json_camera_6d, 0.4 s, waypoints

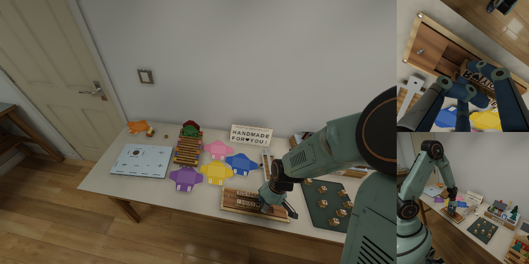R 286 309 644, 3 74 67, -99 -7 13, 26, tips 0 29 102, 16 9 148, -14 8 147. Base. Head 11 44. Camera 737, 0 -71 -70
{"arm": {"position": [0.286, 0.309, 0.644], "rotation": [-0.139, 0.664, -0.734, -0.990, -0.068, 0.125], "gripper": 0.026, "thumb": [0.000, 0.029, 0.102], "index": [0.016, 0.009, 0.148], "middle": [-0.014, 0.008, 0.147]}, "base": [0.000, 0.000, 0.000], "head": [0.191, 0.776]}

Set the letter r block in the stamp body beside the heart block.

{"arm": {"position": [0.286, 0.315, 0.651], "rotation": [-0.140, 0.664, -0.735, -0.990, -0.068, 0.127], "gripper": 0.011, "thumb": [0.000, 0.029, 0.102], "index": [0.009, 0.008, 0.146], "middle": [-0.008, 0.007, 0.145]}, "base": [0.000, 0.000, 0.000], "head": [0.191, 0.776]}
